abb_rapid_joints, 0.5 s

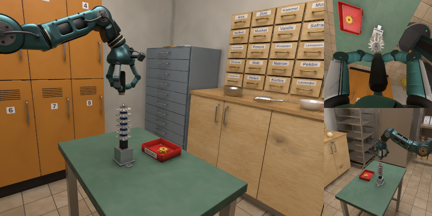R joints -4 38 77 -9 -75 -168, 634 19 285, 1 0 -100, -99 17 0, 22, tips 0 -20 135, 17 10 136, -16 9 136. Torso joints 811. Base. Camera 327 -635 391, 59 78 -23, 80 -60 4
MoveAbsJ [-3.7,37.7,76.6,-8.8,-75.2,-167.5], vmax, fine, tool0;
g_MoveTo 21.8;
Set_thumb [0.0,-19.8,135.1];
Set_index [16.5,9.5,135.6];
Set_middle [-16.3,9.4,135.6];
Set_torso [811.3];
Set_base [0.0,0.0,0.0];

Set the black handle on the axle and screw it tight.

MoveAbsJ [-3.7,38.1,75.7,-8.8,-74.9,-167.4], vmax, fine, tool0;
g_MoveTo 7.1;
Set_thumb [0.0,-10.8,129.2];
Set_index [2.5,0.5,124.6];
Set_middle [-2.3,1.4,125.5];
Set_base [1.3,0.0,0.0];
